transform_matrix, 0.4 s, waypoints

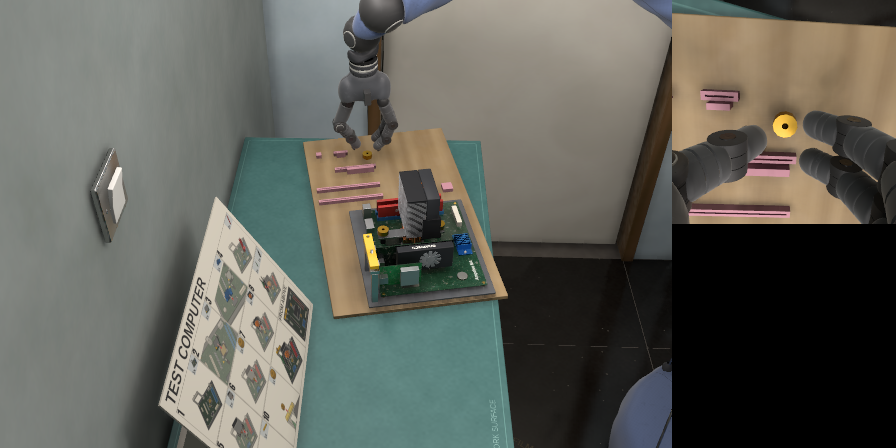R 922 -262 863, -3 -1 -100, -98 -21 3, 25, tips 0 -24 177, 15 23 178, -15 23 178. Base. Camera 830 1218 1939, 8 -74 -67, -100 -9 -3
matrix: 0.210 -0.977 -0.026 0.922 -0.978 -0.210 -0.006 -0.262 0.001 0.027 -1.000 0.863; gripper: 0.025; thumb: 0.000 -0.024 0.177; index: 0.015 0.023 0.178; middle: -0.015 0.023 0.178
base: 0.000 0.000 0.000

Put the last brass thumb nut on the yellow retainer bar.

matrix: 0.219 -0.975 -0.026 0.922 -0.976 -0.219 -0.006 -0.262 0.000 0.027 -1.000 0.829
